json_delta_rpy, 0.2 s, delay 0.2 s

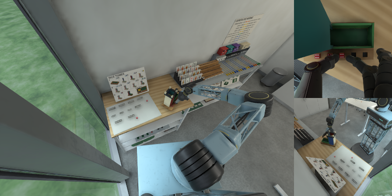R 717 -212 55, 22 19 -96, 67 -74 1, 19, tips 0 -24 175, 30 105 171, 0 19 177, -30 105 171. Camera 14 196 1080, 60 -6 -80, -10 -100 0

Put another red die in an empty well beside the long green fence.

{"arm": {"position": {"x": 0.0, "y": 0.1, "z": 12.0}, "grip": 0.14, "index": {"index_x": 0.0, "index_y": 5.6, "index_z": -4.1}, "middle": {"middle_x": 0.0, "middle_y": 1.0, "middle_z": 0.2}, "ring": {"ring_x": 0.0, "ring_y": 5.8, "ring_z": -3.7}}}
